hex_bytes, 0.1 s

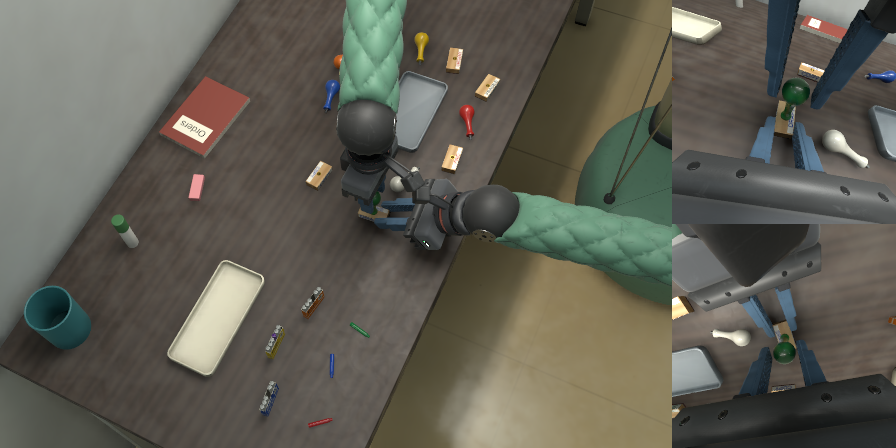R -28 1174 663, 1 100 0, -45 0 -89, 34. L -7 1223 652, -78 54 31, 37 0 93, 24. Camera 2022, -7 88 46, 100 8 0

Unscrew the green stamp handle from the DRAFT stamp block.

8028017FB7FC7F5AD5B15800800800800800800FC9
